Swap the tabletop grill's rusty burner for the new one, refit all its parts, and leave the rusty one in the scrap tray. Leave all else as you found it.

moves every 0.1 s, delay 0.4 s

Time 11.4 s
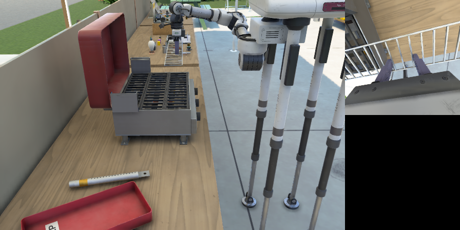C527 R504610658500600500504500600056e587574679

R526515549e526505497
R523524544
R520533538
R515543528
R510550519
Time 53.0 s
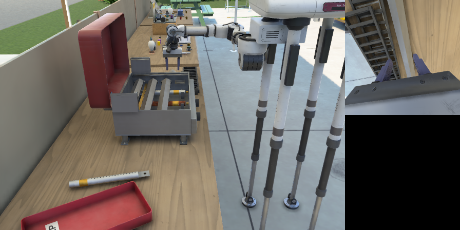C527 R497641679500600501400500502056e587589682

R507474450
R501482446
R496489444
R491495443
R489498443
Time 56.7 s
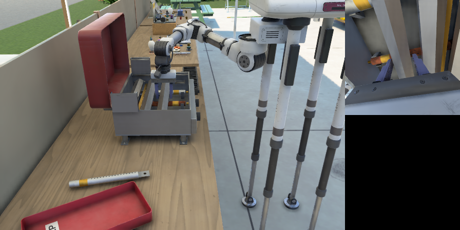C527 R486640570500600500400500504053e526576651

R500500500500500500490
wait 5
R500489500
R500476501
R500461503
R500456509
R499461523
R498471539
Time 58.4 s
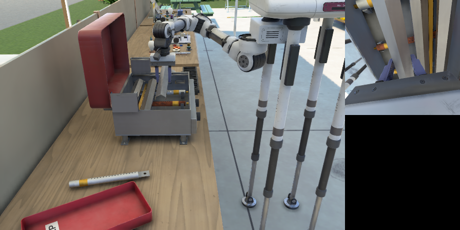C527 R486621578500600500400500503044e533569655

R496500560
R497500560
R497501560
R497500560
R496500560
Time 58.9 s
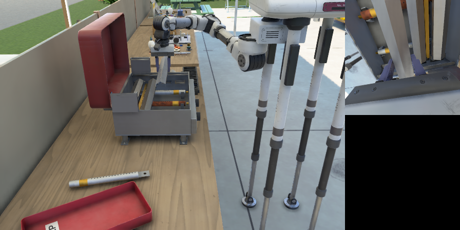C527 R485620608500600500400500503044e550574669

R496500560
R497500560e521493504
R497500559e518489502
R497499559e511493501
R496500559
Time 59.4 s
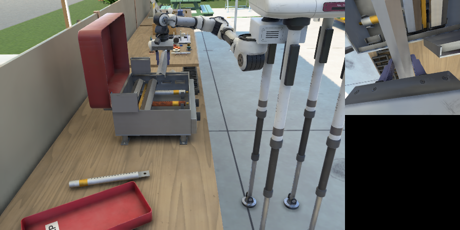C527 R483620638500600500400500503044e564579676

R496503560
R495509557
R495518551
R493531541
R492542529
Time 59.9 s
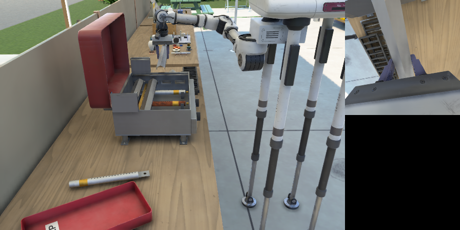C527 R482621668500600500400500503044e571578678

R492552516
R492557506
R493559501
R493558499
R496550499
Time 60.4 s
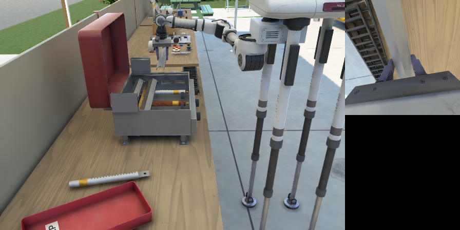C527 R479635692500600500400500504044e568588679

R498541499
R499527500
R500517500500500500512
R500507500
hold
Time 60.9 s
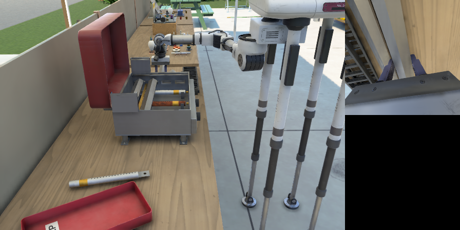C527 R477661693500600500400500503044e567599680

hold
hold
hold
hold
hold
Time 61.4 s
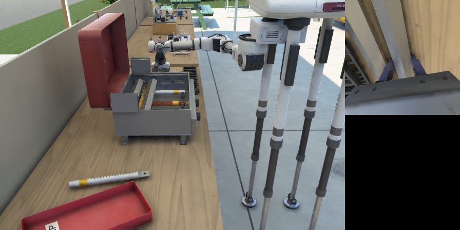C527 R477669693500600500400500503049e566603680

R500487499
R501472496
R503461484
R505460470
R507463459
R508466454500500500497
R509469451
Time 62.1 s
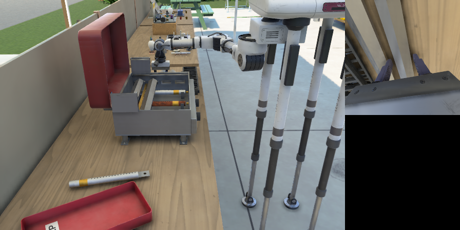C527 R477662692500600500400500503056e567599680

R509470450
R508470450
R508470450
R508470449e494486496
R508471449
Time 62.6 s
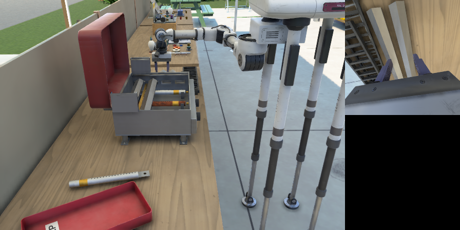C527 R480646673500600501400500504056e571591680

R506475447
R503478446
R498484444
R494489443
R490496442
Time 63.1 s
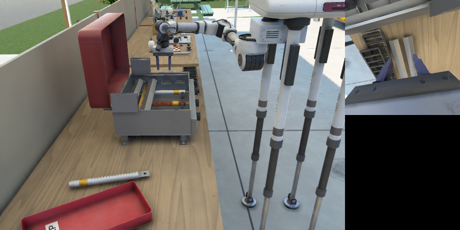C527 R484631648500600501400500504053e569582678

R487500442499500500500
R485503443
R485503444
R485503443
R485503443
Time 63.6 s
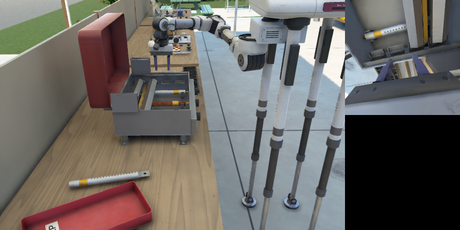C527 R482623620500600501400500504053e555575672

R485503443
R485503445
R487503452
R490502462
R495501479
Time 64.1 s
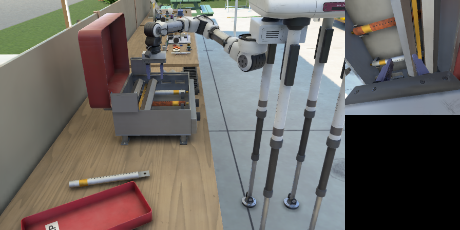C527 R474625592500600500400500504053e535573658

R498500492
hold
hold
R500512500
R500524500
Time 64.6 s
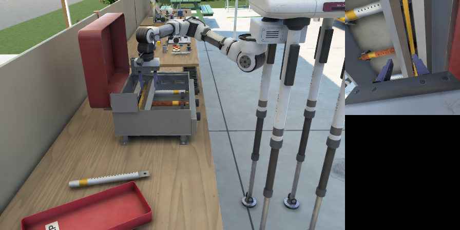C527 R468626570500600500400500504053e521572644

R499531500
R499529500
R500521500
R500513500
R500506500
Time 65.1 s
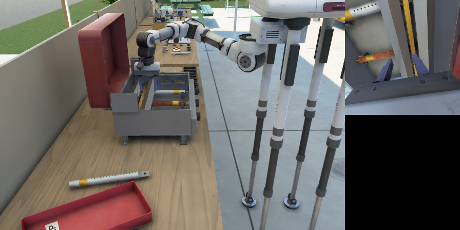C527 R468632570500600500400500504053e521574644

hold
hold
R500500500500500500460
R500500500500500500460
R500500500500500500460
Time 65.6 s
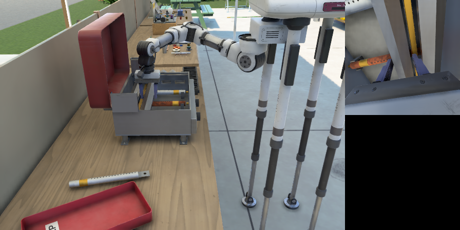C527 R468640570500600500400500504053e520579645

hold
R500500500500500500460
R500500500500500500490
R500500500500500500490
R500500500500500500490
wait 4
R500488500
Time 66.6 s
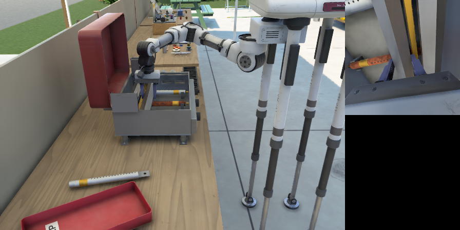C527 R468640570500600500400500504044e520579645

R503476500
R513464500
R525461501
R531465506
R530474514
R522483531
R513490546
R505495557
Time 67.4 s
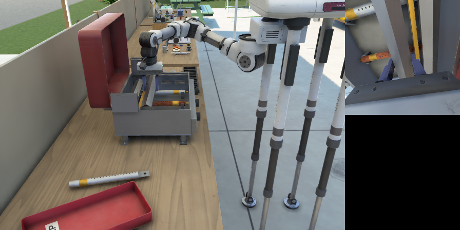C527 R473628570500600500400500504044e523572646

R500499560
R498500561
R498500561
R499500561
R498500560
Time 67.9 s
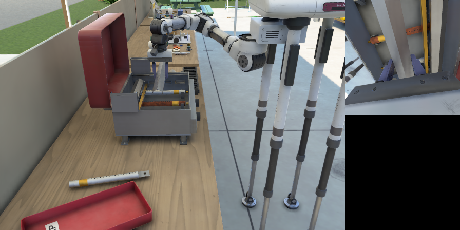C527 R483620590500600500400500504044e541571662

R498500560
R498500560
R498500561
R498500560
R499500560
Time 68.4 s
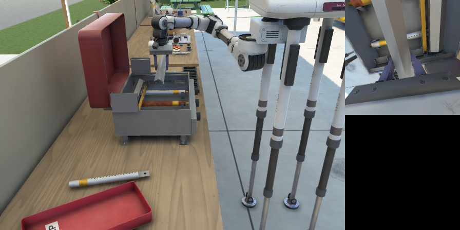C527 R482620617500600500400500503044e554575671

R498500560
R499500561
R498500560
R497502560
R495505558
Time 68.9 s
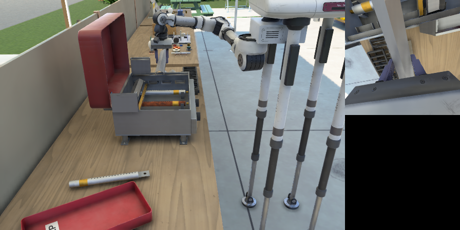C527 R482621647500600499400500503044e566580677

R491513553
R485522545
R478535533
R473544521
R470550510
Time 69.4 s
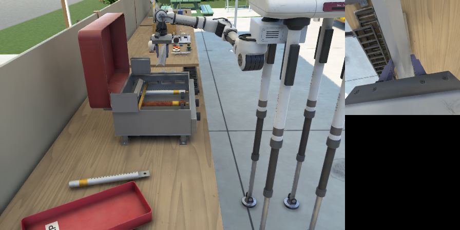C527 R481622678500600499400500503044e570582679

R470552503
R471554500
R474554499
R482548499
R489540498
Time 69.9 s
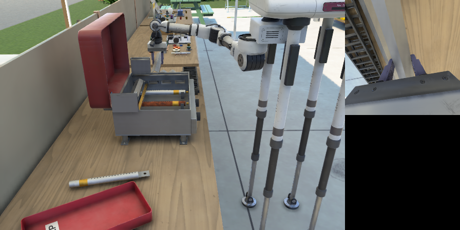C527 R470642694501600500400501504044e557594676

R495527498
R498518498500500500513
R499508499
hold
hold
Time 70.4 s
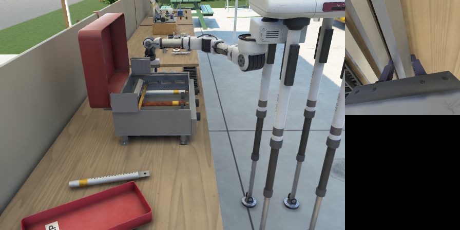C527 R461666694500600500400500503044e549605673

hold
R501501500
hold
hold
hold
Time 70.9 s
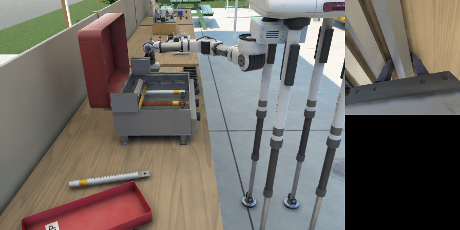C527 R460669694500600500400500503056e548605673

R501487499
R503472495
R509461485
R517461472
R523465462
R526468457500500500492
R528471454
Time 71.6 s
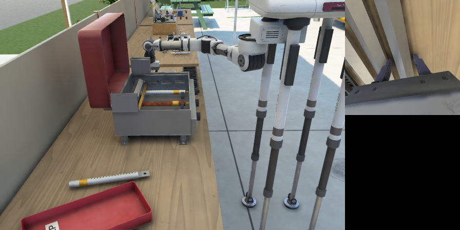C527 R461662692500600500400500504057e551601674

R528472453
R528472453
R527473453
R528473453
R528473452e511489501
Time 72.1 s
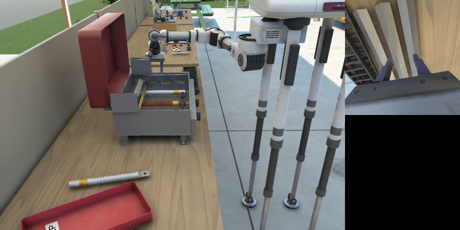C527 R471647675500600501400500504049e562594678

R525473451
R521475449
R510479445
R499484443
R485491443
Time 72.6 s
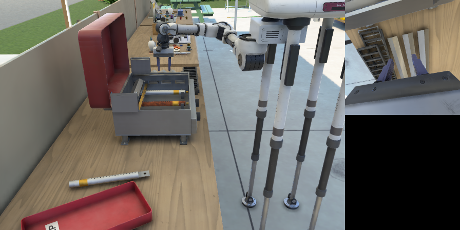C527 R485633651500600501400500504049e571587680

R475496445
R468500448
R466502449
R465503450
R465503450
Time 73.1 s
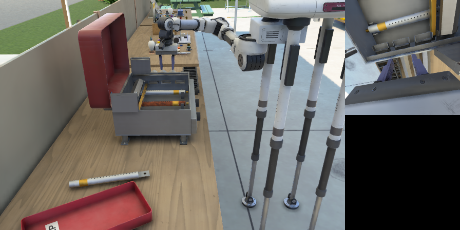C527 R486624622500600501400500504049e556578673

R465503450
R465503450
R465502451499500501500
R466502452
R471503458
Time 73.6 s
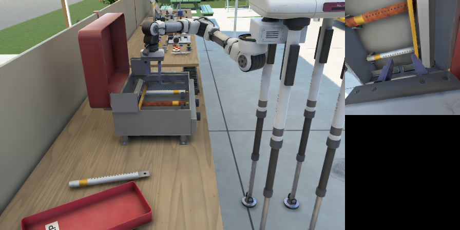C527 R471625599501600500400501504049e536577661

R477502467
R487501482
hold
R499500500
hold
